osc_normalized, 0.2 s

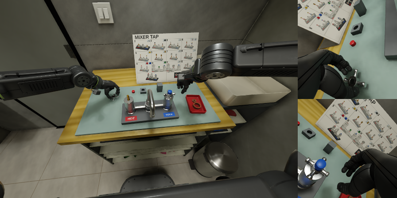R 447 -188 143, 0 0 -100, 100 -1 0, 20, tips 13 23 105, 20 56 105, 5 56 105, -8 34 55, -18 33 50. L 546 153 36, 0 0 -100, -71 71 0, 34, tips 13 -16 105, 20 -63 105, 5 -63 106, -8 -34 56, -18 -33 50. Base. Head -6 48. Camera 132 -8 444, 67 -7 -74, -10 -99 0

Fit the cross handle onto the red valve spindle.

[0.000, 0.000, 0.000, 0.000, 0.000, 0.000, 0.50, 0.000, 0.000, 0.000, 0.000, 0.000, 0.000, 0.000, 0.000, 0.000, 0.000, 0.000, 0.000, 0.000, 0.000, 0.000, 0.000, -0.001, -0.014, 0.000, 0.000, 0.000, 0.16, 0.000, 0.000, 0.000, 0.000, 0.000, 0.000, 0.000, 0.000, 0.000, 0.000, 0.000, 0.000, 0.000, 0.000, 0.000, 0.000, 0.000, 0.000, 0.000, 0.000]
